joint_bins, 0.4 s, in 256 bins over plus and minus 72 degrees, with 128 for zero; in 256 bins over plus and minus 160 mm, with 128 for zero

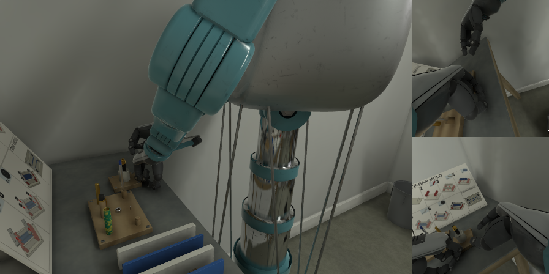R joints 0 11 -22 67 110 -27 -39, 382 -48 861, 5 89 -45, 100 -6 0, 12, tips 15 27 124, 15 66 125, 6 44 74. L joints 30 24 -89 81 -5 -38 64, 329 43 796, 0 0 -100, -83 56 0, 0, tips 17 -38 106, 19 -53 107, 7 -44 66. Torso joints 494. Base. Camera 136 626 1157, 7 -94 -33, -100 -9 3

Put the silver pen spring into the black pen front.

128 128 128 128 128 128 128 33 128 128 128 128 128 128 128 128 128 130 131 128 136 131 123 126 0 128 128 128 128 128 128 128 127 127 128 128 128 128
